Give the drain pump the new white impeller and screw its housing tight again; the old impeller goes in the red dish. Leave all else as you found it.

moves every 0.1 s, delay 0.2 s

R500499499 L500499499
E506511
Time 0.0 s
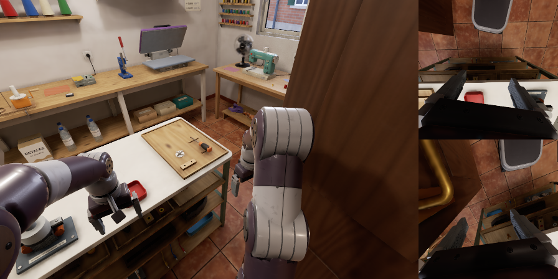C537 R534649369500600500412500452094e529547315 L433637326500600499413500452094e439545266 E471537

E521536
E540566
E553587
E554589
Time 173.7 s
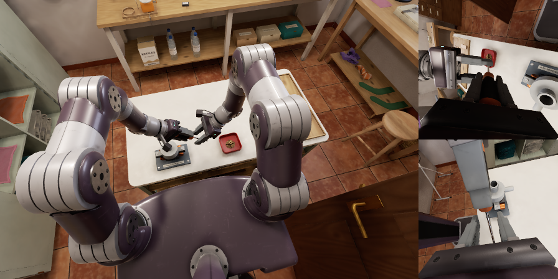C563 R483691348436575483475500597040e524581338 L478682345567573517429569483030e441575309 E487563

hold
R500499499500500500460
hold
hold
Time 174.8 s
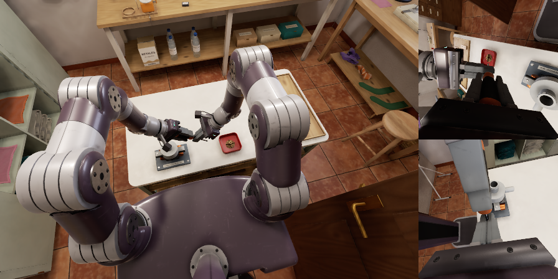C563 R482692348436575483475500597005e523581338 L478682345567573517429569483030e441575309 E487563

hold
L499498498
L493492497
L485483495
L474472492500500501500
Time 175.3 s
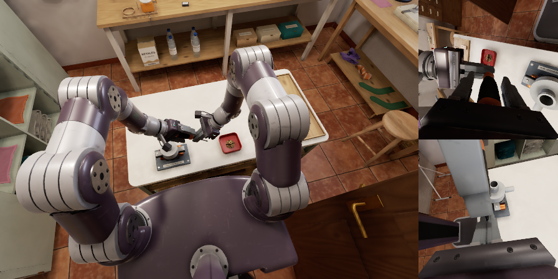C563 R482692348436575483475500597005e523581338 L477681345567573517429569483060e441575309 E487563

R502499499 L465465488500500502534
R509500502502499500500 L460469485498500507500
R519503505504497499500 L458477482496500513500
R534507511508492497500 L460490480495500519500
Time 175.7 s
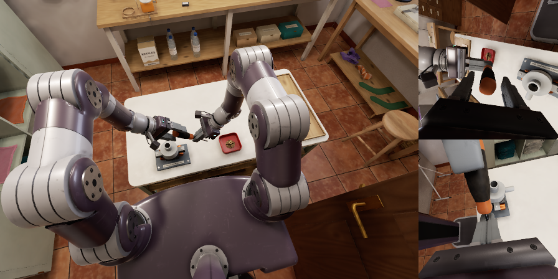C563 R482692348436575483475500597005e524581338 L467671342566573517429568483062e435566303 E487563

R546510517512487495500 L463500479494500523500
R551513520514483494500 L464504480493501524500
R553514522516480492500 L463505479493501525500
R553515522516479491500 L462505479493500525500
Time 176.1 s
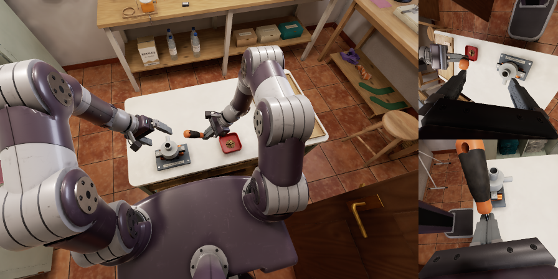C563 R496695353441579485464491593005e532583341 L450666334546588512414547479094e433554295 E487563

R553515522515478491500 L464504480494500524500
R553515521514478491500 L472502484496500519500
R554514521514477491500 L481501489497500514500
R554514522513477491500 L490500494
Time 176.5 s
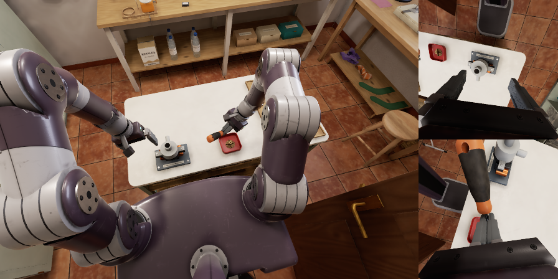C563 R518701363454588488436477574005e543586343 L434668326513599503404513476094e435549293 E487563

R553514522512477490500
R553514522511476489500 L499500499500500501500
R552514522509476489500
R553513522508476489500
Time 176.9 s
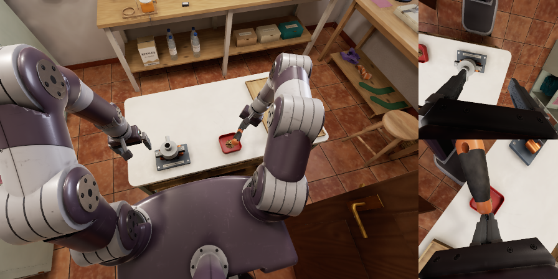C563 R542708372469595492413476543005e552591344 L429668323501600500403501476094e435548293 E487563

R553513522508475489500
R552513522507475489500
R550512521506477489500
R539509516504482491500
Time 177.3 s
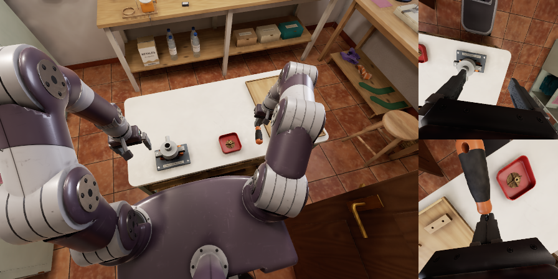C563 R564714381486599496401486506005e560600345 L429668323500600500403500476094e436548293 E487563

R526505510502488494500
R513501505501494496500
R503499501501498498500
hold
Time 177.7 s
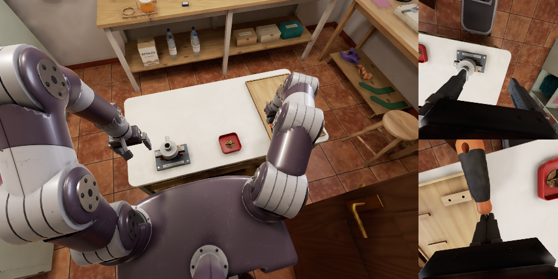C563 R581719388498600499402498479005e565609345 L429668323500600500403500476094e435548293 E487563

hold
hold
hold
B501497500
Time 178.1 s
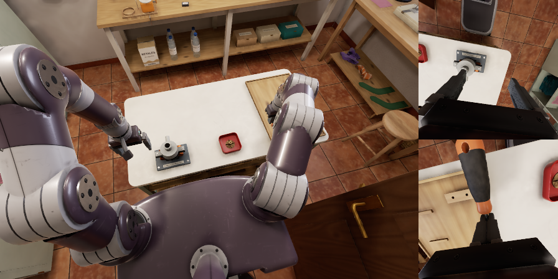C563 R583719389500600500403500477005e565609345 L429668323500600500403500476094e436548293 E487563

B503489500
B507477500
B510464500
B513454500
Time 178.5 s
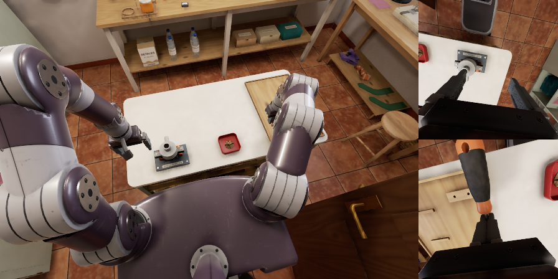C563 R584718389501600500403501477005e566610346 L430668323501600500403501476094e437548294 E487563

B516447500
B518442500
B518439500
B517442500
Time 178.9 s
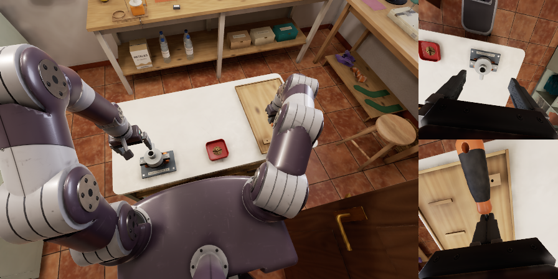C563 R583719389500600500403500477005e562610344 L429668323500600500403500476094e433548292 E487563

B516446500
B514452500
B511461500
B508472500
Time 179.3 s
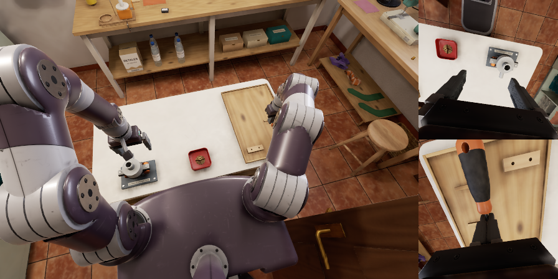C563 R582719388500600500403500477005e562609343 L428668323500600500403500476094e432548291 E487563

B505484500
hold
hold
hold
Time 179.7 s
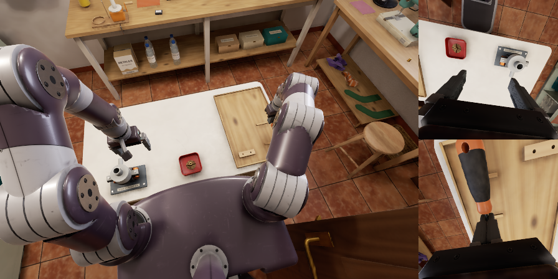C563 R581719388500600500403500477005e563609344 L427668322500600500403500476094e433548292 E487563

hold
hold
hold
hold
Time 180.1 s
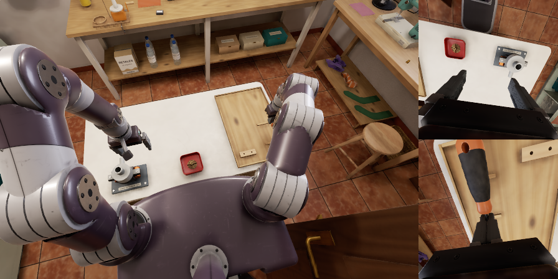C563 R583719389500600500403500477005e566609346 L429668323500600500403500476094e436548294 E487563

hold
hold
R498508499
R499520499
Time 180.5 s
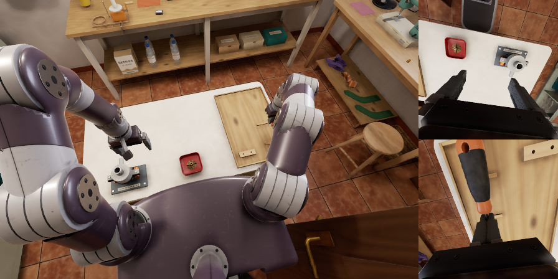C563 R582719389500600500403500477005e565609345 L429668323500600500403500476094e435548293 E487563

R499533499
R499540500
R498536499
R498525499
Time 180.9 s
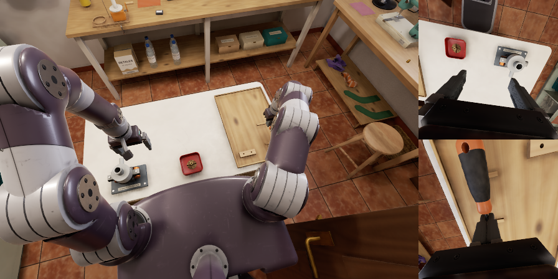C563 R582730389500600499403500477005e565618345 L429668323500600500403500476094e436548293 E487563

R499515499
R500508499501500499535
hold
hold
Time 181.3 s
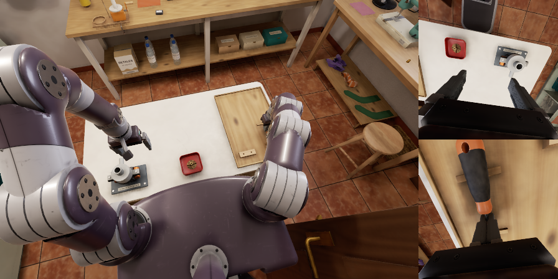C563 R582740389500600500403500477005e564633343 L429668323500600500403500476094e436548293 E487563

R499499499
R499497499
R499489499
R499478498500500500540
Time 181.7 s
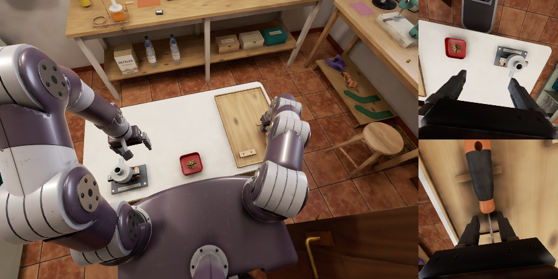C563 R582741389501600500403501477040e564634343 L429668323500600500403500476094e436548293 E487563

R500463496500500500540
R500451494500500500540
R501446490500500501515
R501447488
